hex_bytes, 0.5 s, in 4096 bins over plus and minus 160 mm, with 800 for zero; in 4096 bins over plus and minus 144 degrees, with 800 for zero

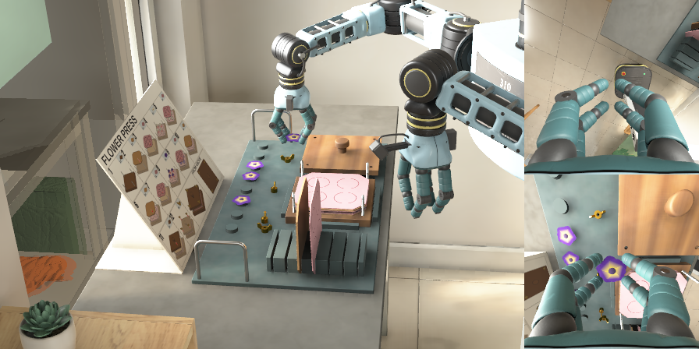R 29 903 1899, 0 100 7, 99 1 -17, 24, tips 19 -19 131, 19 21 131, -19 22 131, -19 -21 131. L 223 712 1216, 0 100 0, -27 0 96, 8, tips 19 12 131, 19 -12 131, -19 -12 131, -19 12 131. Base. Camera 1028, -2 47 88, 100 5 0

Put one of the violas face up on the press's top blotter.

4B0A4C995800800800EA98008008008008008008008008008008008008007F6802800800800EEA800800800800800800800800800800800800800800800
